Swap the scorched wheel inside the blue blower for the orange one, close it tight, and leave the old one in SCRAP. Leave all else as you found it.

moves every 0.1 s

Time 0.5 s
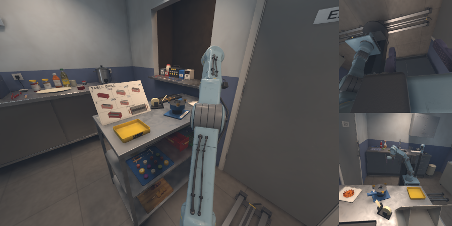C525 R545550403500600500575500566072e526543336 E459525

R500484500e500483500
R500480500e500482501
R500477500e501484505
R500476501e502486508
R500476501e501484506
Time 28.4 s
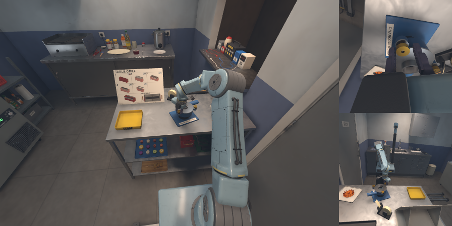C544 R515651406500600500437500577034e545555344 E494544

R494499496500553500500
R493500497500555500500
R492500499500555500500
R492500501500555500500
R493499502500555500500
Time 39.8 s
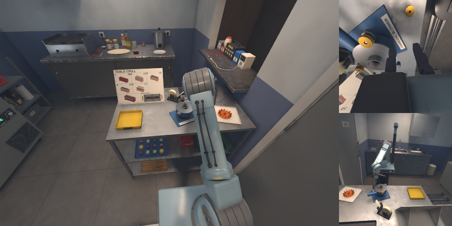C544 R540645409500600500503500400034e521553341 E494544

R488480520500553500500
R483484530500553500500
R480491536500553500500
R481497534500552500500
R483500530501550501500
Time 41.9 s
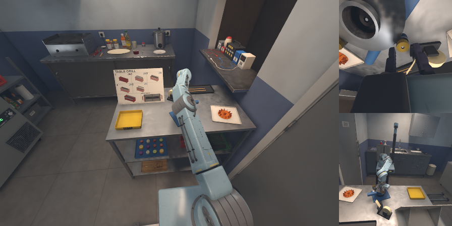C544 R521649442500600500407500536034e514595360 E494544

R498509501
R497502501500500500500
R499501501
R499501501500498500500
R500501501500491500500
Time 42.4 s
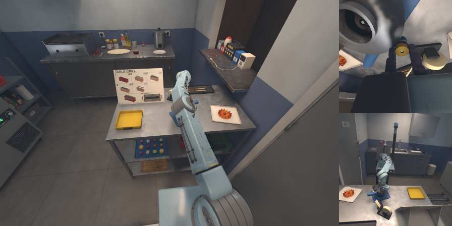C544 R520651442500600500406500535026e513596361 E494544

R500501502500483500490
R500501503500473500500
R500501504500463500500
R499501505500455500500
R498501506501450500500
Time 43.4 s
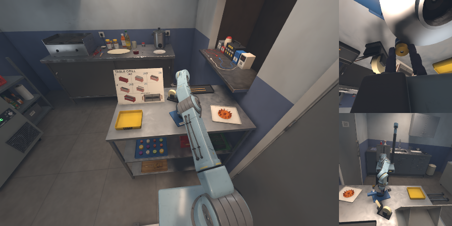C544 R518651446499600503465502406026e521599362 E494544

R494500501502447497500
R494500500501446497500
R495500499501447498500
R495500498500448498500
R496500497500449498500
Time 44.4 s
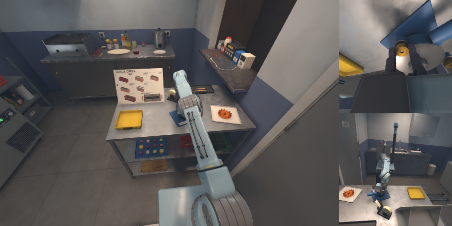C544 R514651443499600500600501503026e520594362 E494544

R502500496500448499500
R503500496501447499500
R504500497501446499500
R504500498501447499500
R505500499500447500500
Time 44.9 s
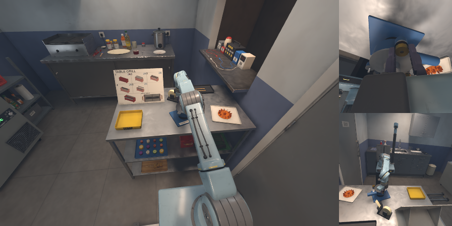C544 R515651440500600500552500586026e521587360 E494544

R505500500501447500500
R505500501501448500500
R505500502501450500500
R504500503501449500500
R504500504501452500500
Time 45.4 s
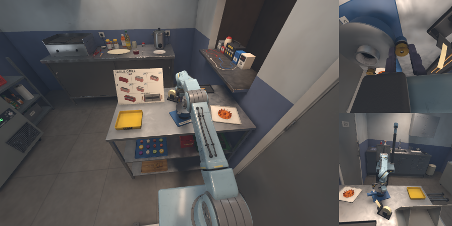C544 R518651440500600500457500590026e527585360 E494544

R503500504500458500500
R501500504500467500500
R500500502500481500500
hold
R499500501
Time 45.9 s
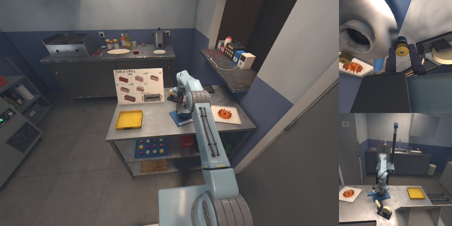C544 R519651441500600500419500559026e529587361 E494544

hold
hold
R500500500500500500500
hold
hold
hold
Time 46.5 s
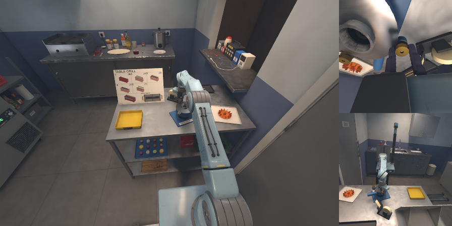C544 R519651441500600500419500559026e529587361 E494544

R500500500500500500510
R500500500500500500508
hold
hold
R499500500500501500500
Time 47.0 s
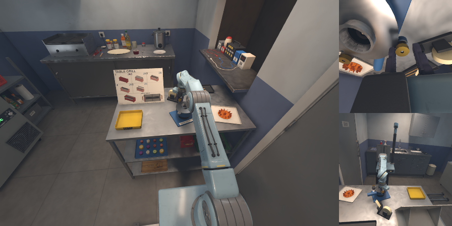C544 R519651441500600500419500559034e529587361 E494544

R500500499500508500500
R500500497500517500500
R498500496501529500500
R496500496501540500500
R494500497500547501500
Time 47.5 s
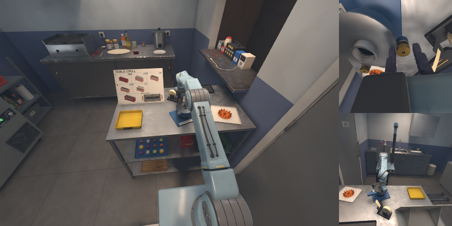C544 R518651439500600500459500591034e527584360 E494544

R493500499500550501500
R493500500500551500500
R493500500500552500500
R493500502500553500500
R494500503500553500500
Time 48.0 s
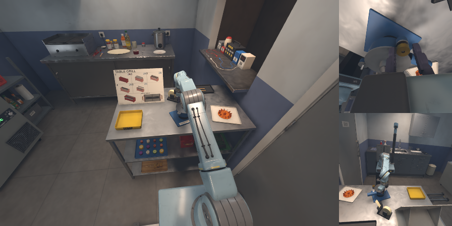C544 R515651440500600500553500585034e522585359 E494544

R494501505500553501500
R496500506500553501500
R497500506499553500500
R498500506499552500500
R500501507501552501500
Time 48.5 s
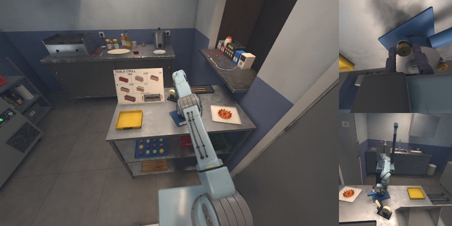C544 R513651443500600500600500501034e520594361 E494544

R501500507503551501500
R502499507503550502500
R503500506503550503500
R505500505502551503500
R505499504501550503500
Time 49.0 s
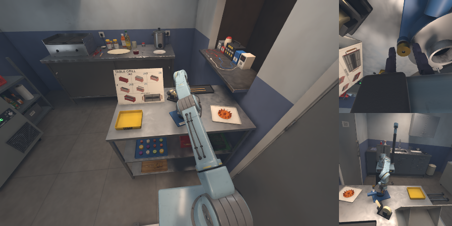C544 R514651446499600506558505419034e519595362 E494544

R506500503501550503500
R507501502500551503500
R507500501500552504500
R507501500499553504500
R506499498499546503500
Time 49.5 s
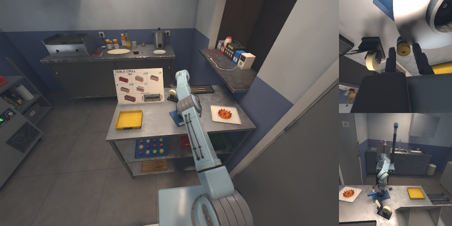C544 R518651447499600506465505406034e520597362 E494544

R505500498498535502500
R502500498498523501485
R500501498
R498500497499502500500
hold
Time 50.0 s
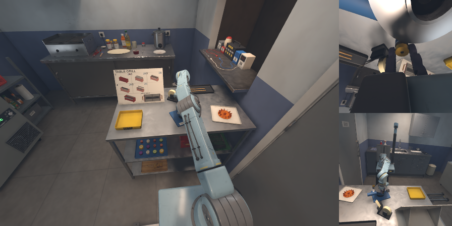C544 R519651445500600503440502420026e520597362 E494544

R499499500500492500500
R498499501501479499500
R497499501501465498500
R495499501502455498490
R495499500502449497500e495496499
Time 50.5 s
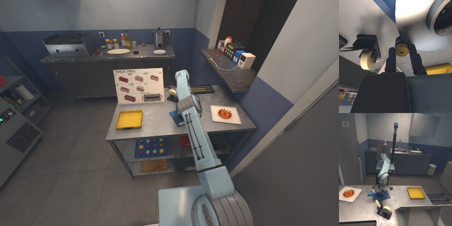C544 R517651446499600504494504400026e520597362 E494544

R495499499501446497500e496499499
R495499499501448497500
R496499498500447497500
R496499497499449497500
R497499496499449498500
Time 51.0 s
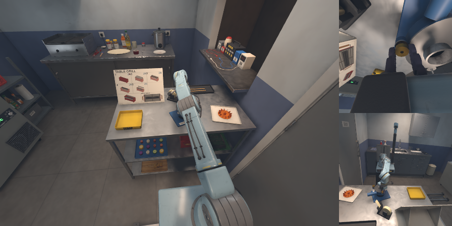C544 R514651445499600503579502439026e520597362 E494544

R498499496498449498500
R499499496498449498500
R500499495499449499500
R501499496500449499500
R502499496500448499500
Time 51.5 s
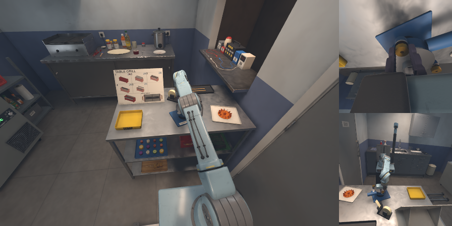C544 R514651442499600500595501531026e520592361 E494544

R503499496500447499500
R503499497501447499500
R504499498501447500500
R505499499501447500500
R505499500501446500500
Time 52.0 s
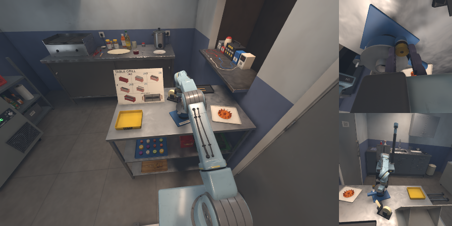C544 R516651440500600499525501597026e523586360 E494544

R505499501501447500500
R505499502501448500500
R504499503501448500500
R504499503501451500500
R502499503501457500500
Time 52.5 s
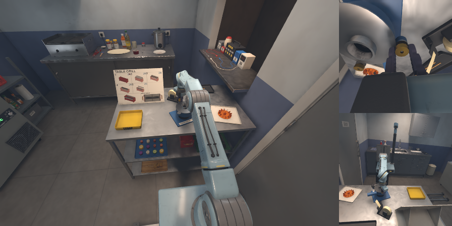C544 R519651440500600500435500576026e528586360 E494544

R501499503500468500500
R500499502500483500500
R499500501500494501500
hold
hold
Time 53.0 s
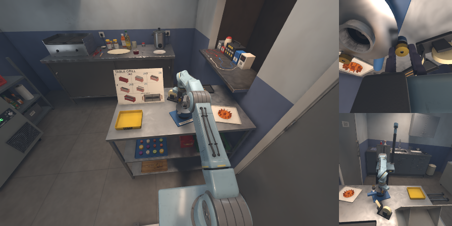C544 R519651441500600500419500559026e530587361 E494544

R499500500500501500510
R499500500500501500508
hold
hold
R499500500500502501500
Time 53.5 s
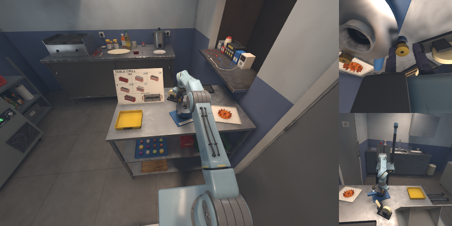C544 R519651441500600500420501559034e529587361 E494544

R499499498500509501500
R499499497500519500500
R498500496500532500500
R496501496500543500500
R494500497500548500500e487496497
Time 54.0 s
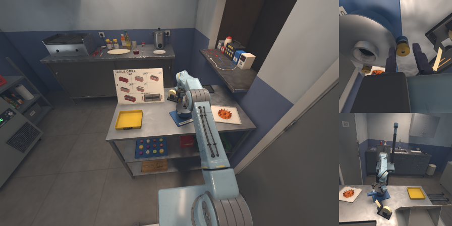C544 R518651439500600500463500593034e528584360 E494544

R493500498500551500500e485498497
R493500500500552500500
R493500501500553500500
R494500503500552500500
R494500504500551500500
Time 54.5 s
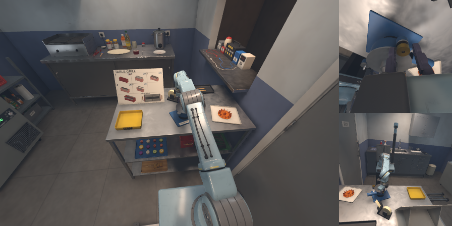C544 R515651440500600500556500583034e521586359 E494544

R495501505500552500500
R496500505500553500500
R497500506500551501500
R498500507501552501500
R500501507501552500500
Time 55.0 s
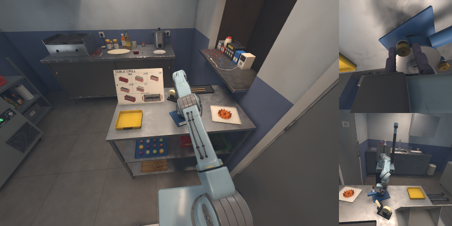C544 R513651443500600501600500498034e519593361 E494544

R501500506502550501500
R502500506503549502500
R504499506502549503500
R504500506502550503500
R506501504502551503500
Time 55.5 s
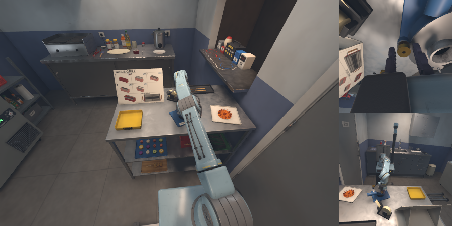C544 R514651446499600505557505418034e519596362 E494544

R506499502501552503500
R506499502500548503500
R505501502500537503500
R503500500500525502485
R501499497499512501500
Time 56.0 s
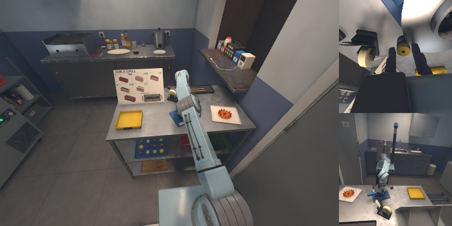C544 R517651447499600506491506401029e520597362 E494544

R500500497498503500500
hold
R500500500500494500500
R498500501501482499500
R497500500501469498493
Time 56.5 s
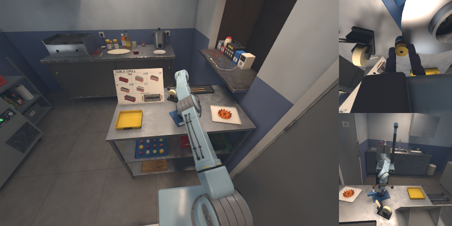C544 R516651446499600504508504400024e520597362 E494544

R496500500500457498504
R495500499500451498500
R496500498500449498500
R496500497499449497500
R497500496498449497500
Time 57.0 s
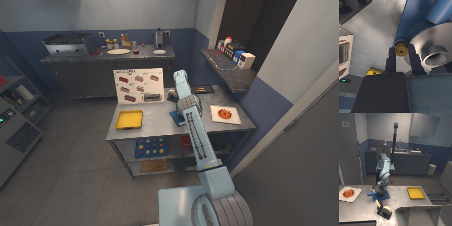C544 R514651444499600502584502446024e520596362 E494544

R498500496498451498500
R499500496499450499500
R500500496499449499500e497493497
R501500495500447499500
R501500496500447499500
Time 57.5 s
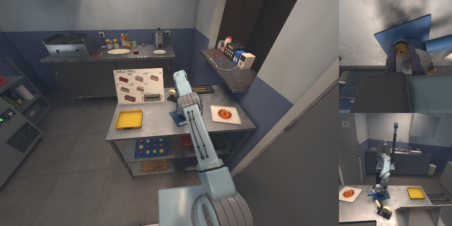C544 R514651441500600500592500540024e520591361 E494544

R502500496500447499500
R503500497500447499500
R504500497501447500500
R504500498501447500500
R505500499500448500500
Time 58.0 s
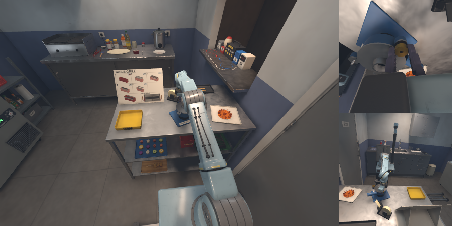C544 R516651440500600500516500599024e523586360 E494544

R504500500500450500500
R504500501500449500500
R504500502500448500500
R504500503500454500500
R503500503500461500500
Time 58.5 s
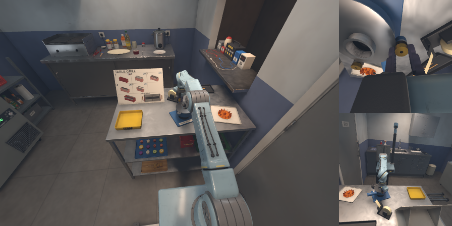C544 R519651441500600500431500573024e528586361 E494544

R501500502500472500500
R500500501500488500500
hold
hold
R499500500500500500510
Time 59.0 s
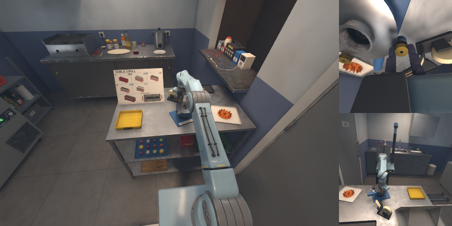C544 R519651441500600500420500559024e529587361 E494544

hold
hold
hold
R499500500500502500500
R500500498500508500500
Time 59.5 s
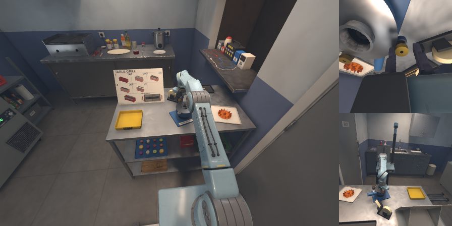C544 R519651441500600500421500561034e529587361 E494544

R500500496500517500500
R499499496501530500500
R496499497501541500500
R495500497500548500500
R494500498500550501500
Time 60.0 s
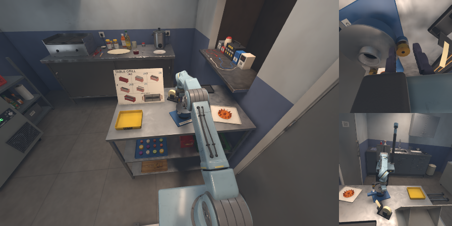C544 R518651439500600500479500598034e526583359 E494544

R493500500500551501500
R493500501500552500500
R493501502500553500500e486508502
R494500503500552500500e487510501
R495500505500552500500
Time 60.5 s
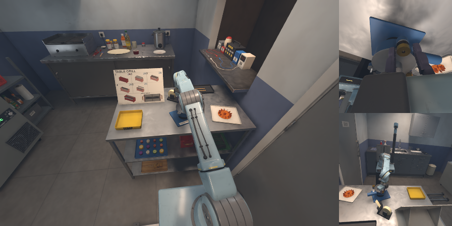C544 R514651440500600500570500571034e520586359 E494544

R496500506500552500500
R497501506500552501500
R498500507500552501500
R500500507500552501500
R501500507502551501500
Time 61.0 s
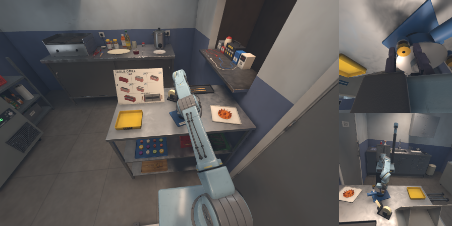C544 R513651444500600501598500480034e519595362 E494544

R502500506503550502500
R503500505503551503500
R505500505502550503500
R506500505501550503500
R506500504501550503500
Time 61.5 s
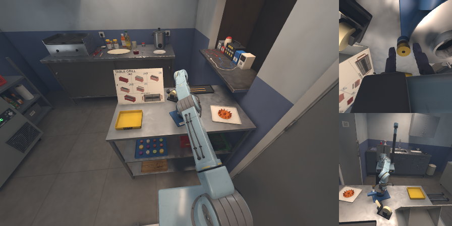C544 R515651447499600506540506408034e519596362 E494544

R505500502501542503500
R503499500500531502485
R503500499499517501500
R502501498498506500500
R500500498
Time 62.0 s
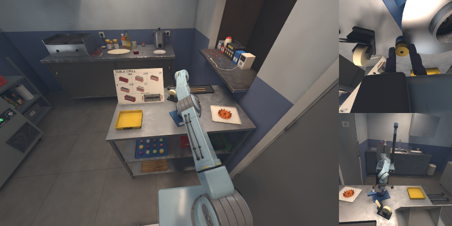C544 R517651446500600505501505400025e519597362 E494544

R500500500500498500500
R499499500501487499500
R498499500500473499500
R496499500500461498493
R496499499500453498500
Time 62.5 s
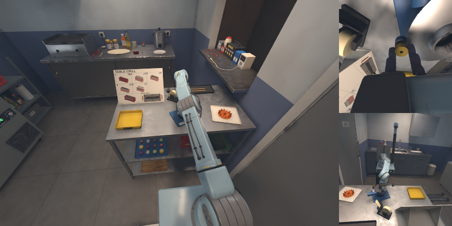C544 R515651446499600504545504411024e520597362 E494544

R496499498500451498500
R496499497499449498504
R497499496499449497500
R498499496498449498500
R499499496498448498500
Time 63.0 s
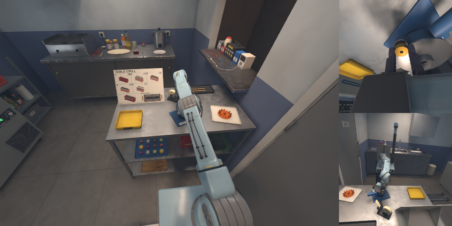C544 R514651443500600500599500484024e520595362 E494544

R500499495500447499500
R501498495501446500500e496482496
R502498496500447499500
R503498496500447499500
R503498497501447500500
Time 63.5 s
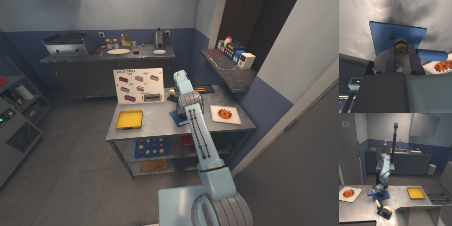C544 R515651440500600499566501575024e520589360 E494544

R504498498501447500500
R504498499501447500500
R505498500501448500500
R505497500501449500500
R505497501501449500500
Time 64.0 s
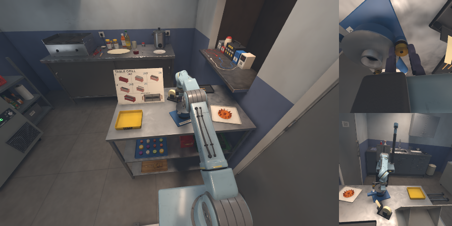C544 R518651440500600499474500597024e525585359 E494544

R504497502501449500500
R503497503501452500500
R502497503501460500500
R501497502500472500500
R501498501500487500500
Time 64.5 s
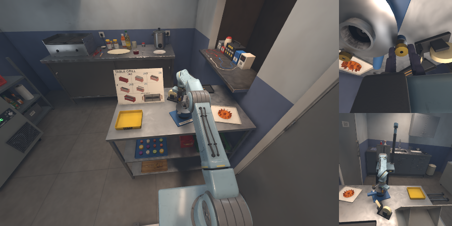C544 R519650441500600500417500556024e529587361 E494544

hold
hold
R500500499500500500500
hold
hold
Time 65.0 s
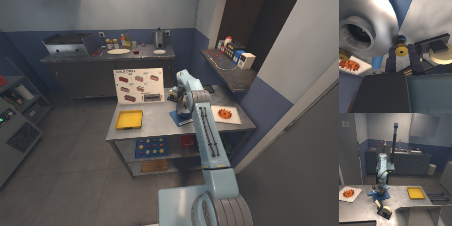C544 R519650441500600500416500555024e529587361 E494544

R500489500500507500500
R501478499500516500500
R507477494500523500500
R515482488500529500500
R524488480500535500500
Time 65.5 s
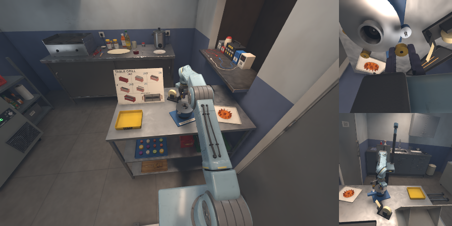C544 R524641437500600500444500583024e530579358 E494544

R530491474500541500500e507457480
R533493471500545501500e505460479
R535494471500548500500
R535500470500547500500
R536508469500545500500
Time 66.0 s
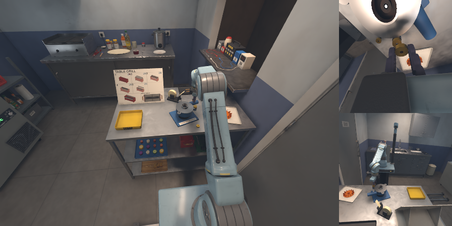C544 R542639421500600500528500596024e533558347 E494544

R533518472500547500500
R524528480499550500500
R518538485499553500500e488512508
R517546486500555500500e486519513
R517548486500553500500e488522514
